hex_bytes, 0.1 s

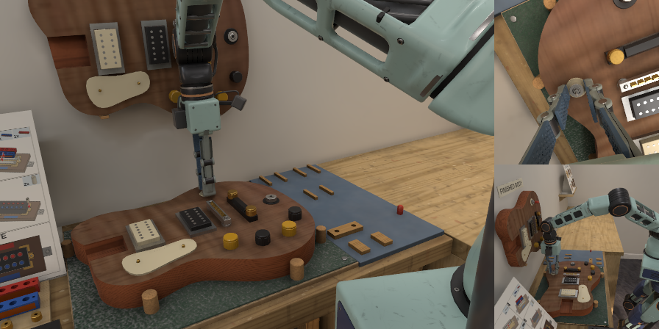R -103 332 767, 1 100 0, 36 -1 -93, 27. Base. Camera 412, -2 36 93, 100 5 0

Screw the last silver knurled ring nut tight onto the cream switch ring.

7FB7FF8097EA80C59DCDE800800800
